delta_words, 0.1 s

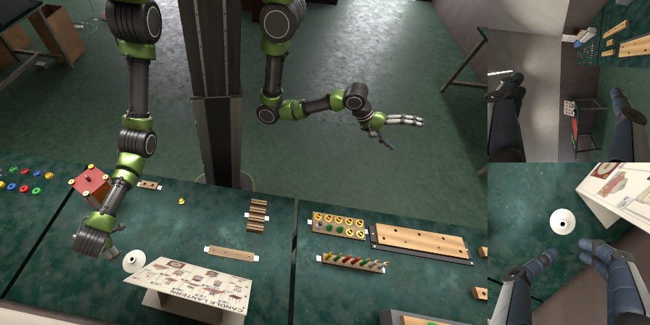R -454 953 277, 3 100 -4, 60 -5 -79, 29, tips 0 -24 145, 12 23 146, -12 23 146. L 599 665 607, 91 14 -40, -13 99 6, 126, tips 0 75 145, 12 -74 147, -12 -74 147. Base. Camera 1176, 2 81 58, 100 -3 0

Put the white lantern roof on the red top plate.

R right 1 down 14 away 2 tipnear 8 cw 19 open 9t500495500i500505500m500504500 L away 1 tipaway 0i500500500 B500500500
